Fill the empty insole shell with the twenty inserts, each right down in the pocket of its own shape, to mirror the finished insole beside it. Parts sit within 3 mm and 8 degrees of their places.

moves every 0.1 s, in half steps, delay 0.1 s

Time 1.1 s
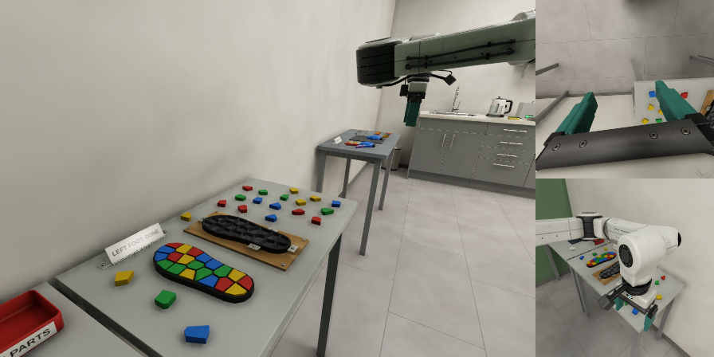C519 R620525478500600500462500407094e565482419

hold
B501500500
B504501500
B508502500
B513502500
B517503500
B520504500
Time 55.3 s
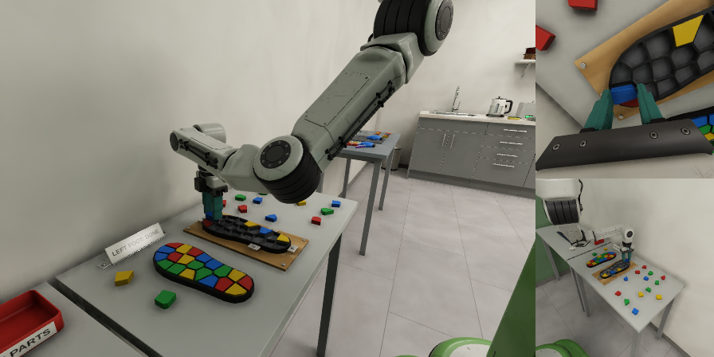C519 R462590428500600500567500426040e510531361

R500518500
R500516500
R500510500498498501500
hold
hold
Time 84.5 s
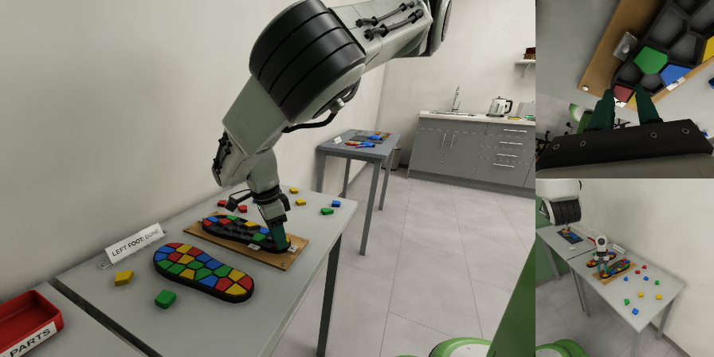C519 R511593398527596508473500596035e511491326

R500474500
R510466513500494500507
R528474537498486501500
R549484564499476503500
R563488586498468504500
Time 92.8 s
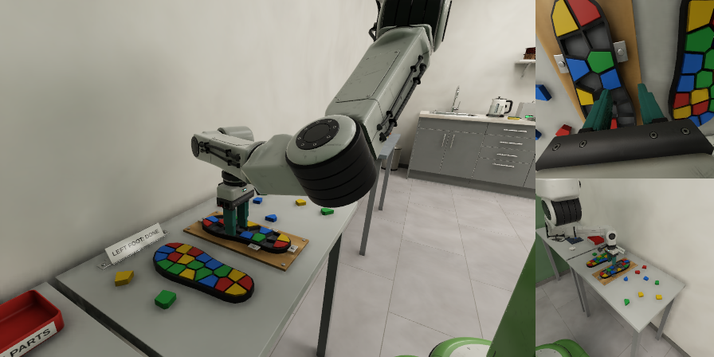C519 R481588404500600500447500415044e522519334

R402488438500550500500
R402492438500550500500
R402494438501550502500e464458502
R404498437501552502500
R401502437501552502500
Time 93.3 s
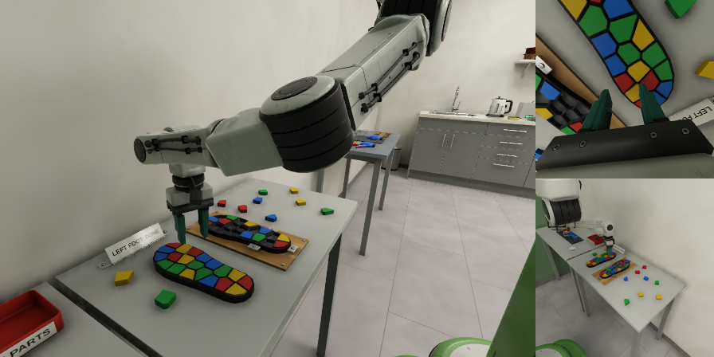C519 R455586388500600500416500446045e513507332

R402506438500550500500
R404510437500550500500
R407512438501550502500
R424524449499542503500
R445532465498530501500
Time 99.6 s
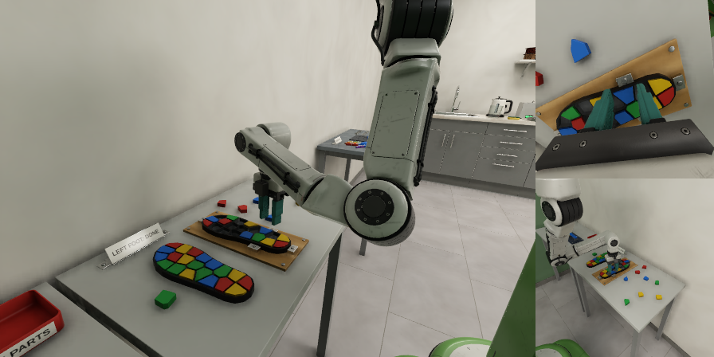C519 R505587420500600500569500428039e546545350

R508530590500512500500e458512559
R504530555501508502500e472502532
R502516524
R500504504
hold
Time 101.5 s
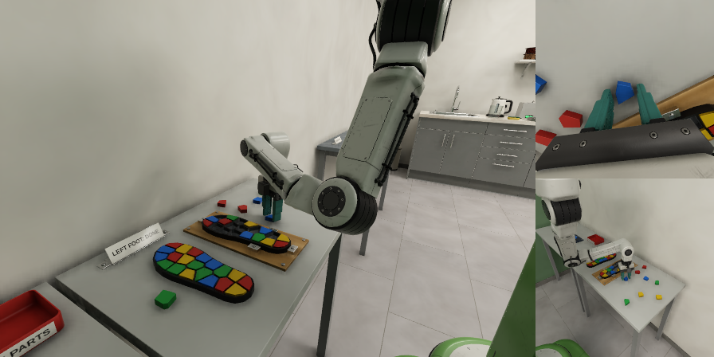C519 R506597440500600500561500421035e539549364

hold
R500496500
R500476500
R496456498499502498500e474490499
R471450494500508500500e440470488
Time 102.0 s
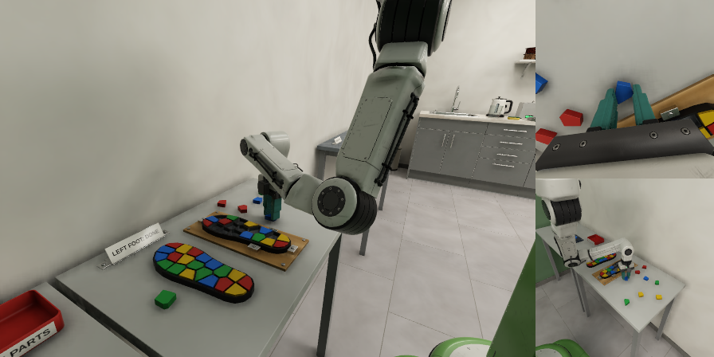C519 R506595440500600500561500421028e538549364

R440458488500514500500e410448476
R409472483500522500500e395428470
R389486479500526500500e409430478
R379498475502528499500e433442488
R382506475502528499500e448456498
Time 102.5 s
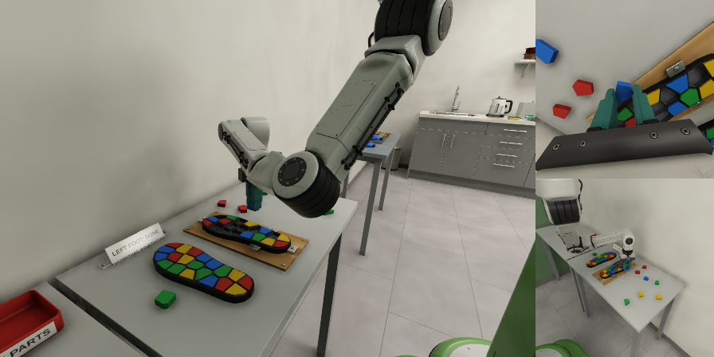C519 R489586437500600499549499413028e517536360

R402514478501524502500e463468503
R429518485501516502500e475480505
R463514491501508502500
hold
hold
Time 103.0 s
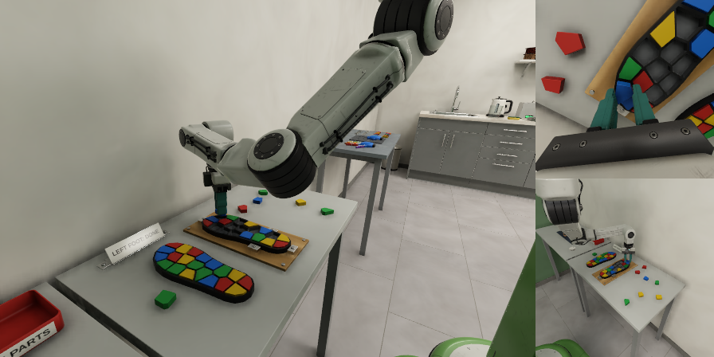C519 R467589432501600500533500405028e508528360

hold
hold
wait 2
R503500501
hold
hold
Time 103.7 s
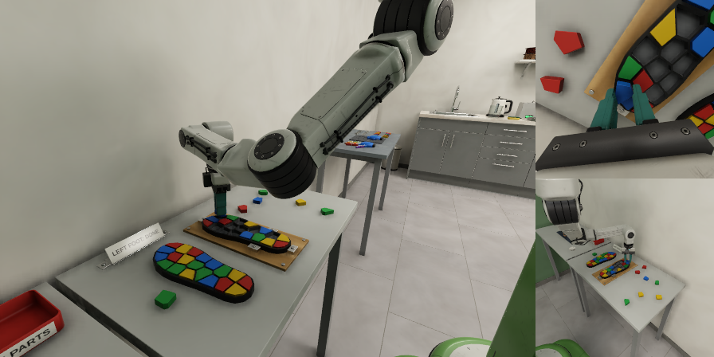C519 R467589432500600500533500405028e508528360

hold
R499504498
R499508498
R499512498
R500512500
R500512500
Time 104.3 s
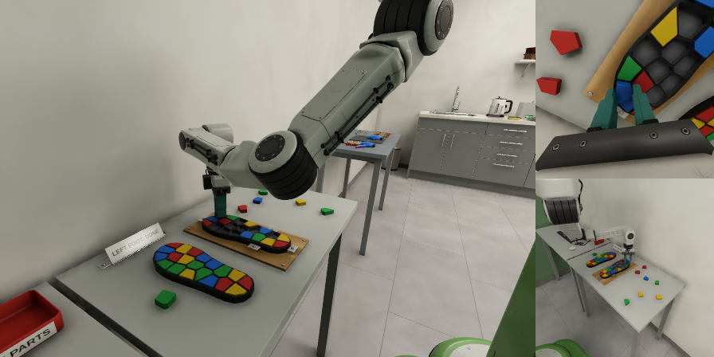C519 R467591432500600500533500405028e509529360

R500510500
R501508502
hold
hold
hold
hold
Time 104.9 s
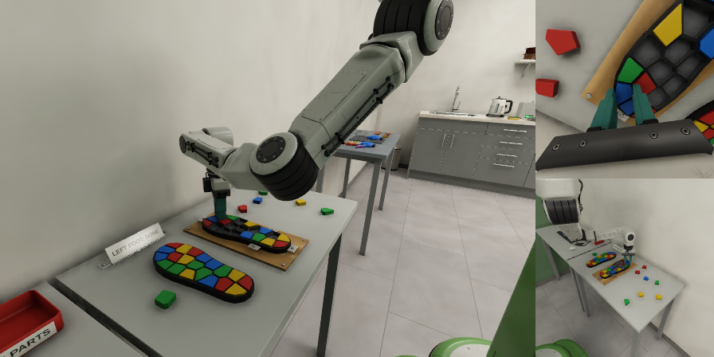C519 R467593432500600500532500405028e509530361

R502500499500500500510
R502500499500500500506
hold
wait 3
R500490500
R500474500
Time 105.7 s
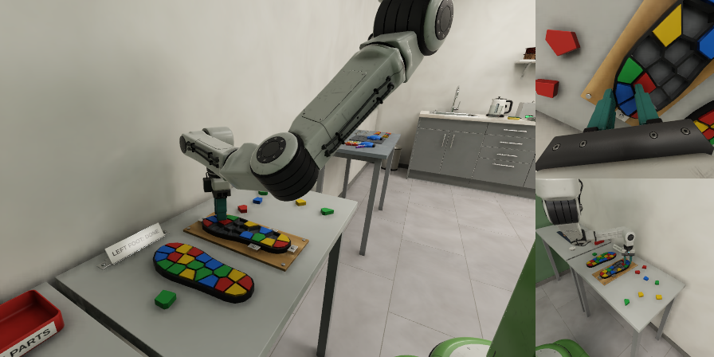C519 R467593432500600500532500405034e509530361

R498468513499506503511
R496474537498518508500
R494484566495534515500
R492488590496546521500e453476555
R489494601499552522500e453474562
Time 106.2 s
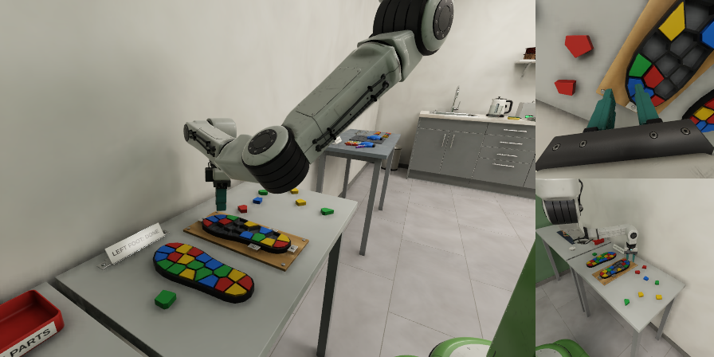C519 R466587439495600499520500402035e504527365

R489502605500554521500e462480566
R489514594503548517500e473488562
R493528573502538508500
R495528544501524502500
R498516520
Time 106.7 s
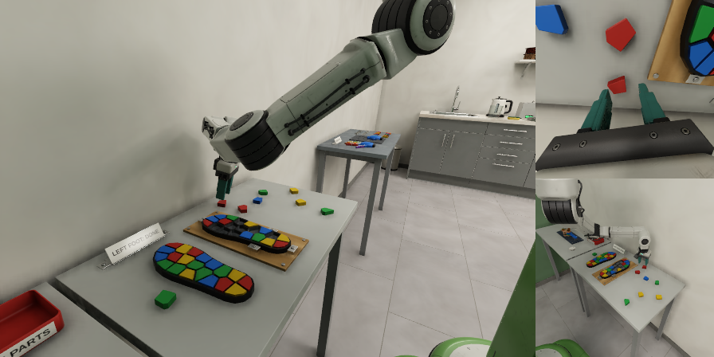C519 R464589463480598504477500403045e495522381

R498502504501502502500
hold
hold
hold
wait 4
R500518500
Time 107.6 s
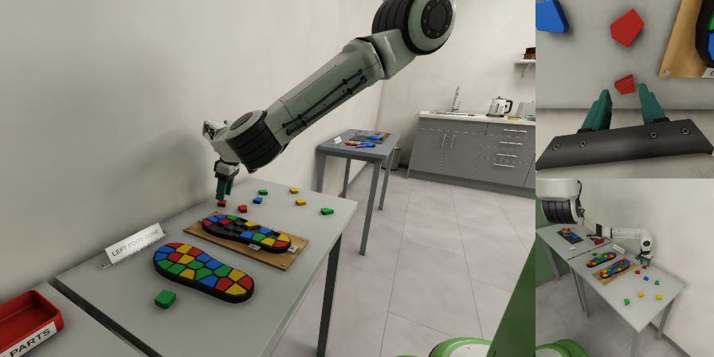C519 R463591466480598505473500404045e495523383

R499536498500500500460
R502530499500498500460
R502510499500500500460
R500500500500500500500
R500500500500500500462
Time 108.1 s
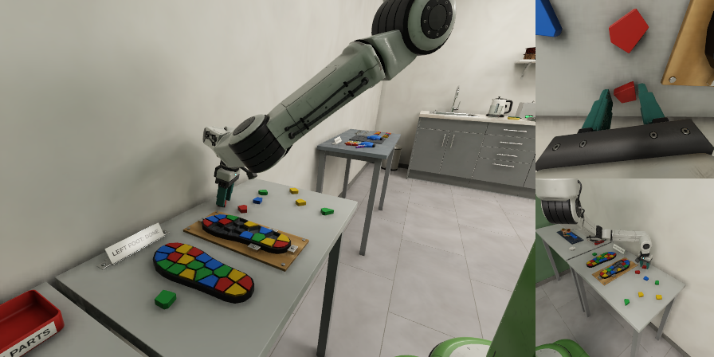C519 R463596466480598505473500404039e497525384

hold
R500496500
R500476500
R501456497500504500500
R504450479500522500500e486474464
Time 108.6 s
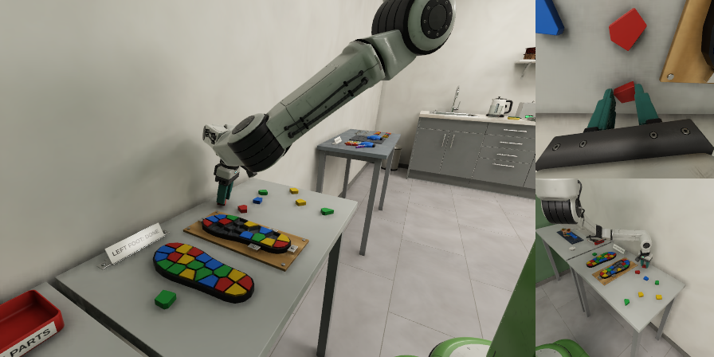C519 R463593466480598505473500404033e496524383

R508458458500544500500e492470438
R510470437500566500500e501466414
R514482423499582498500e509464403
R514490416499590498500e513462402
R516494415499592498500e515460410
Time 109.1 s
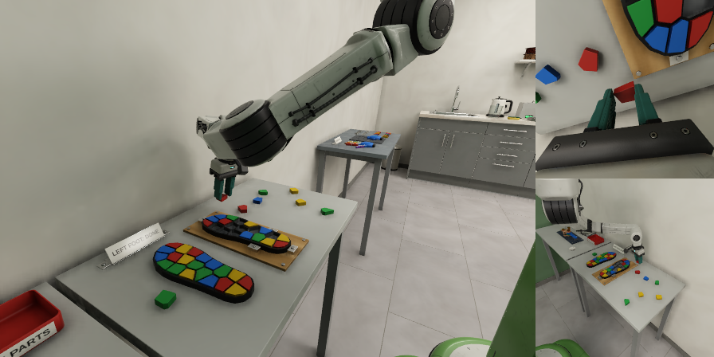C519 R466585452485598515428499430033e495516366

R515496418500592500500e518458418
R515500418500590500500e519460429
R515502418499590498500e520462438
R514506416499592498500e518466448
R514508416500592500500e518470455
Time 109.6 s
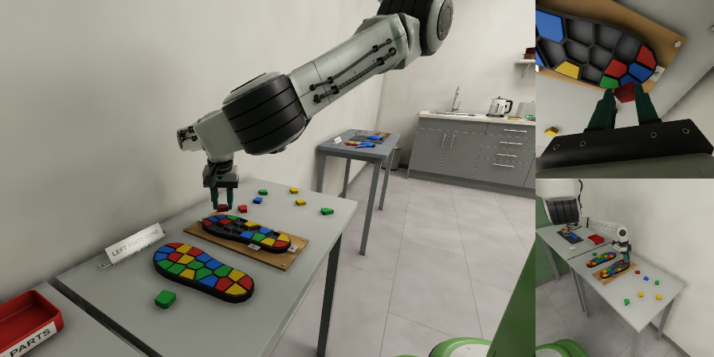C519 R470585430501598520400500505033e500506346

R515510418500590500500e518474462
R512514433500574500500e513482474
R510518453500554500500
R504512475500530500500
hold
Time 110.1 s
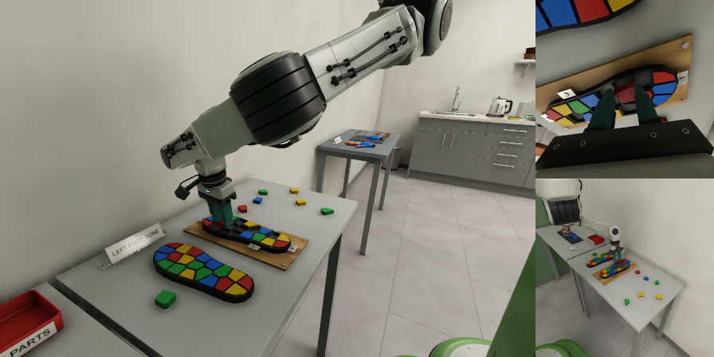C519 R473588413513598516423500563033e504501337

hold
R500500500
hold
R500502500
R500506500500498500500
R500510500
R501514502
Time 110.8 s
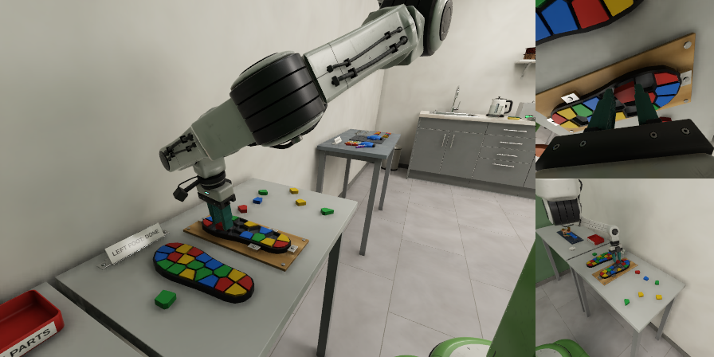C519 R472589412513598516424500565033e504501337

R501516502
R501516502
R500512500
hold
hold
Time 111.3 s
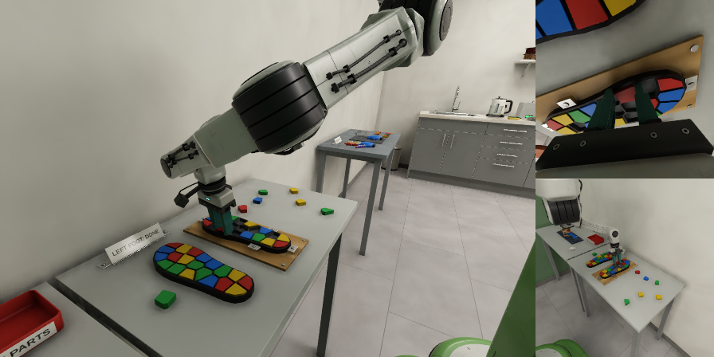C519 R473593413513598516423500564033e505504338

R500500500500500500510
R500500500500500500506
hold
hold
hold
hold
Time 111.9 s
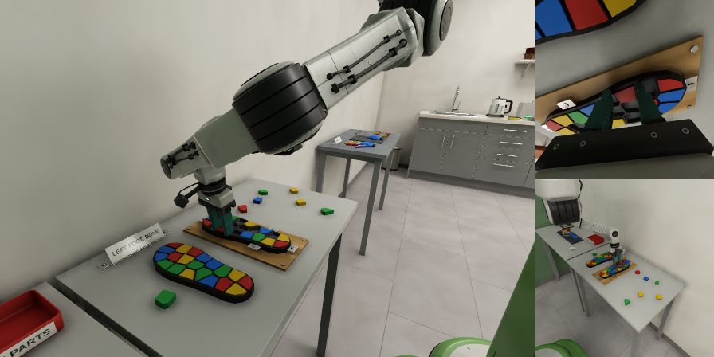C519 R472593413513598516423500564039e505504338

R500496500
R500482500
R498468497500498500503
R491468473498494501500
R484476444498490501500
R475482415497484502500e529474458
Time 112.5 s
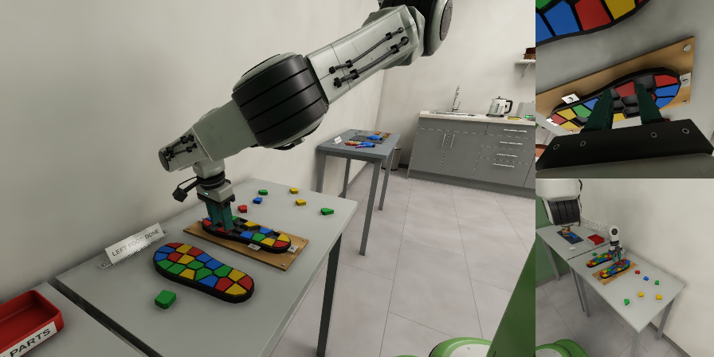C519 R472588411513598516422500563039e505501336

R467486399495480503500e534472455
R464490389491478505500e535472457
R464494389491478505500e534476462
R464498389490478506500
R464504389487478505500
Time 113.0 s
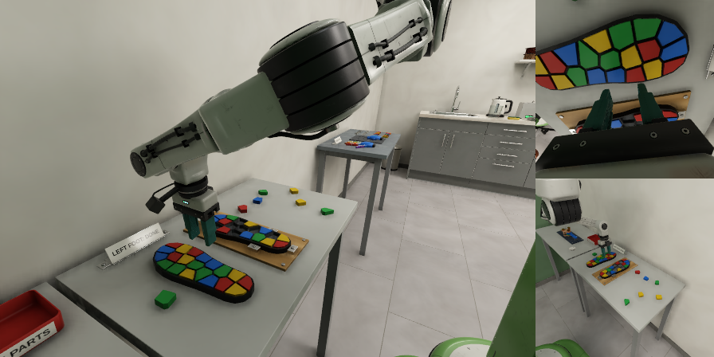C519 R463585385507599512413500549042e514494325

R464508389487478505500
R466514393487480505500
R472528410489484504500e507502496
R479538436490488503500
R490528467
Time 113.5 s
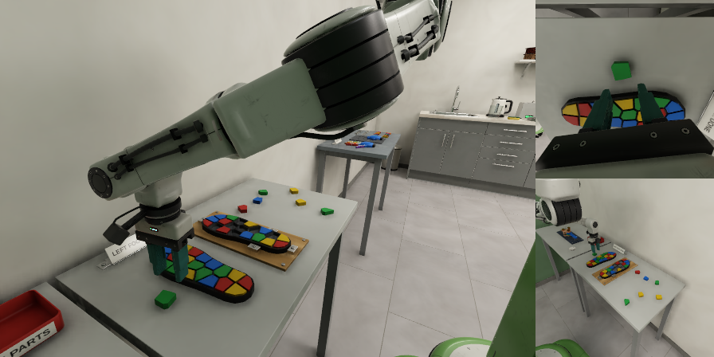C519 R454588357501600503405500532042e519493321

R497510490497498502500
hold
hold
hold
hold
R501516502
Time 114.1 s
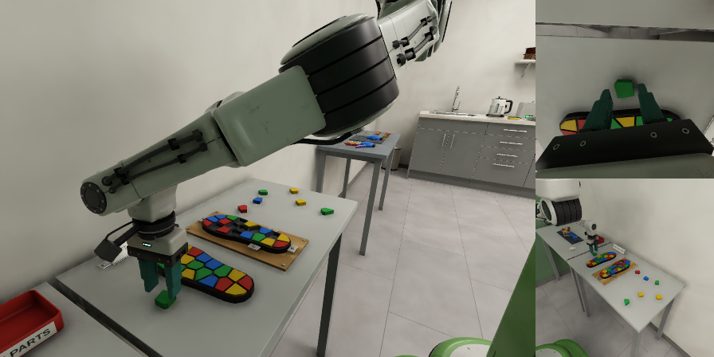C519 R453592353500600500404500529042e519494322

R503532501500500500460
R503528501500500500460
R502510499500498500460
R500500500
R500498500500500500464
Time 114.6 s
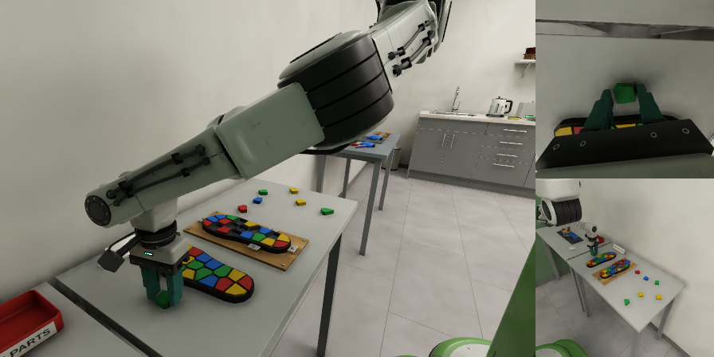C519 R453597353500600500404500529036e518498323

hold
R500494500
R500476500
R502456503
R511450528500502500500e500466488
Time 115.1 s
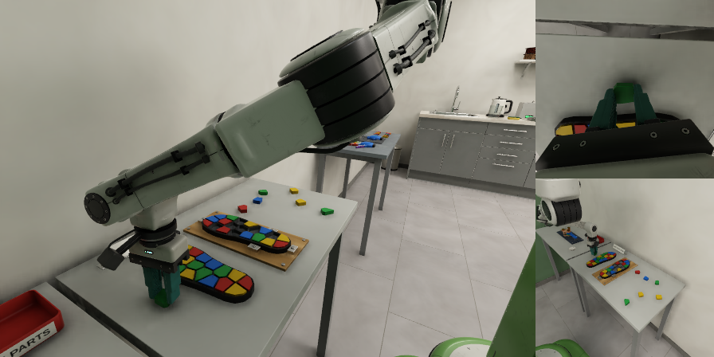C519 R453595353500600500404500529030e519496322

R521458557500506500500e494468494
R536472587500510500500e486480504
R544482604502512499500e476492514
R546488616502514499500e470496520
R546492616500514500500
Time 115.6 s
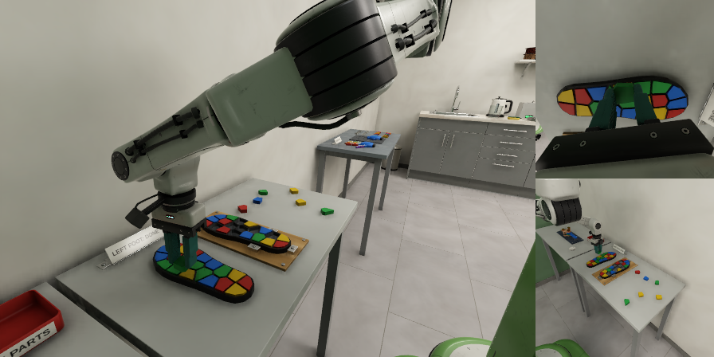C519 R460586370500600500406500535030e516490322

R548496616500512500500
R548498616499512498500
R546502617502514499500e450518554
R546506617502514499500
R547510614500512500500
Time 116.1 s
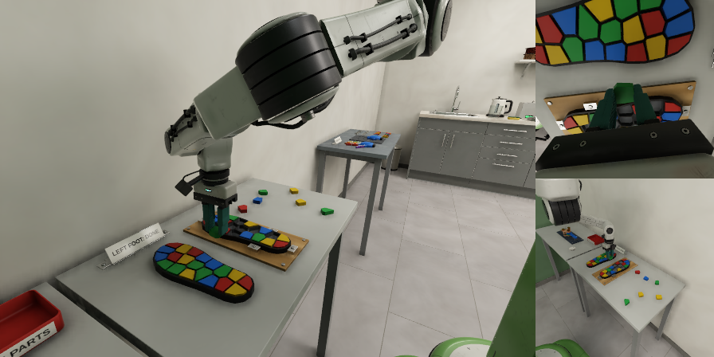C519 R472585400500600500411500546030e505493332

R546512612500512500500
R537514592500510500500
R528516565500508500500
R515512535
hold
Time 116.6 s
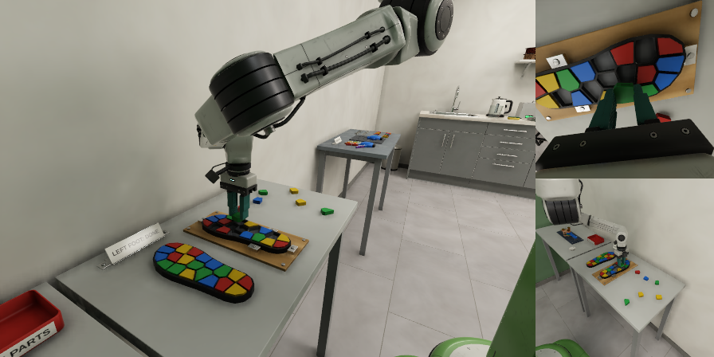C519 R482588425500600500416500554030e495501349

hold
hold
R498504501
R498508501
R500512500
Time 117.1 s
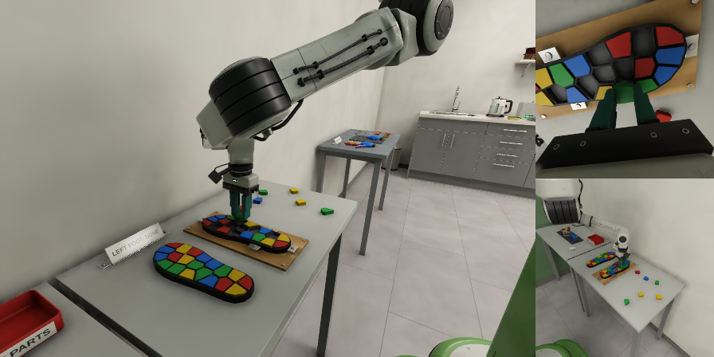C519 R483589427500600500416500555030e495502350

R500512500
R500512500
R500510500
R500508500
hold
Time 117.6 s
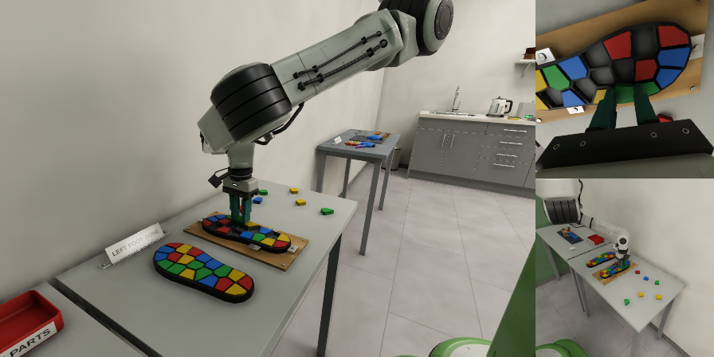C519 R483592427500600500416500554030e495503351

hold
hold
R500500500500500500510
R500500500500500500506
hold
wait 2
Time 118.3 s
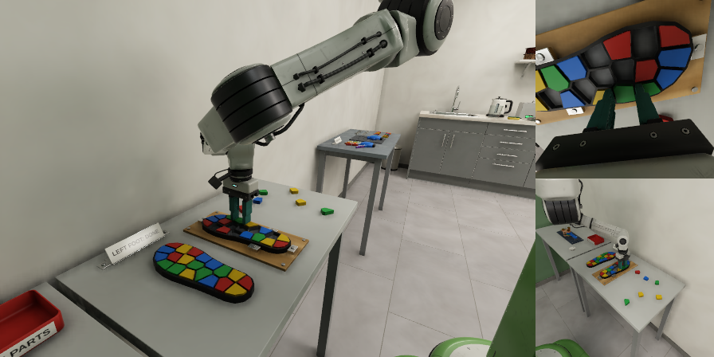C519 R483593427500600500416500554039e495504351

hold
R500492500
R500478500e494484497
R500472516500506500512e484480512
R500474548500520500500
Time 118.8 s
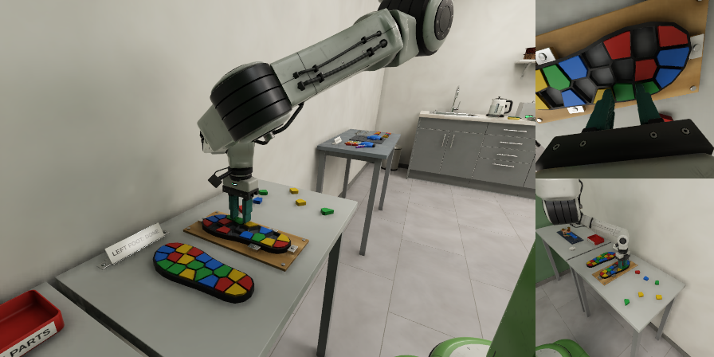C519 R483591427500600500416500554036e495502351

R500484585500536500500
R498494612500546500500
R500508613500546500500
R500526592500538500500
R501528557500526500500
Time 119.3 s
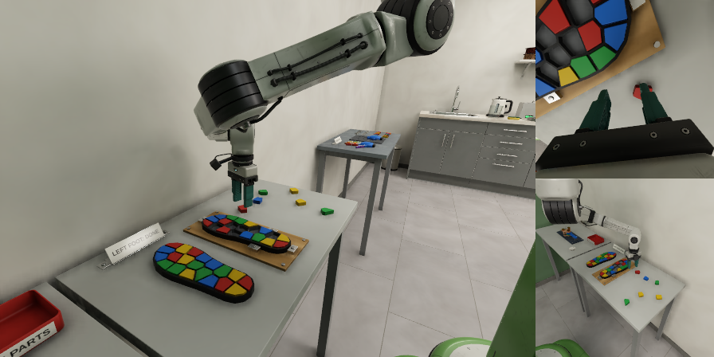C519 R483588448500600500437500577048e486502371

R501516525
hold
R500500500503500501500
hold
hold
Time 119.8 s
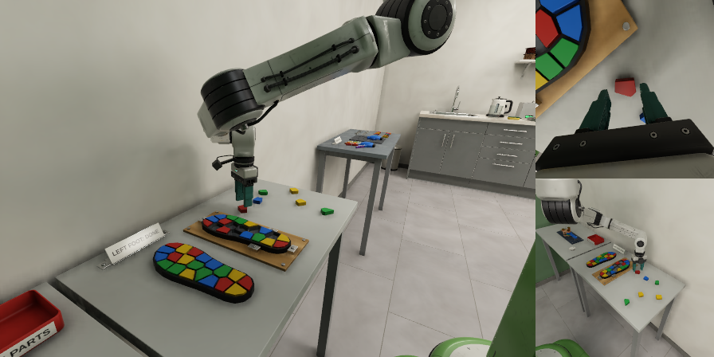C519 R483592456500600500446500584048e485504379

R501506502
R501514502
R503522501e501506509
R502524499500498500460
R500514500500498500460
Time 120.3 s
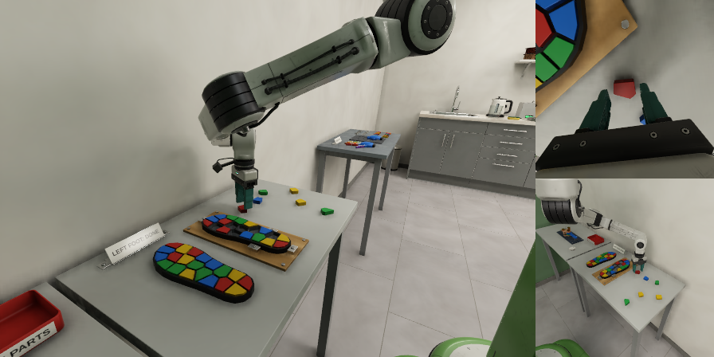C519 R483595456500600500446500584048e485505379

R501504502500500500460
R500500500500502500460
R500500500500500500463
hold
R500496500
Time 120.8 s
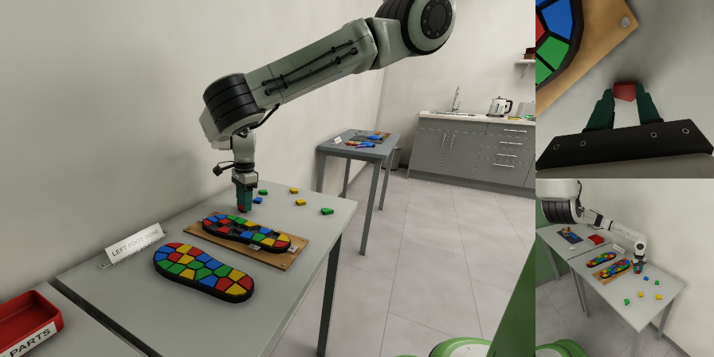C519 R483597456500600500446500584036e485506380

R500476500
R501456497500498500500
R507450484500480500500
R517458469500458500500
R523472452500436500500
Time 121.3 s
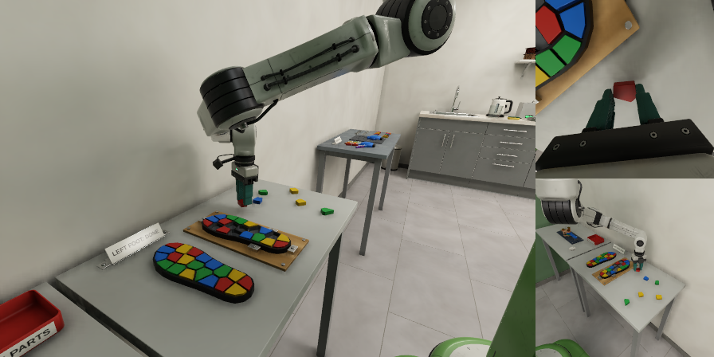C519 R483590455500600500441500581036e485503377

R529484442499420498500e525510435
R530490436499414498500e535518432
R533494437500414500500e543526429
R533496437498414501500
R532498435497414499500
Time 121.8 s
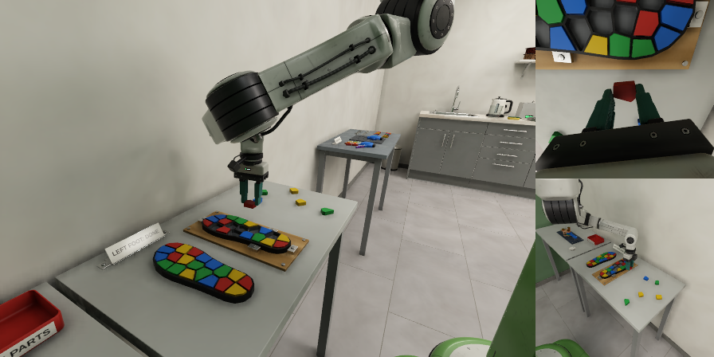C519 R491585441500600501403500525036e492506360

R530500436499412498500
R530502436500412500500
R530502436500414500500
R530506436500414500500
R533508437499414498500
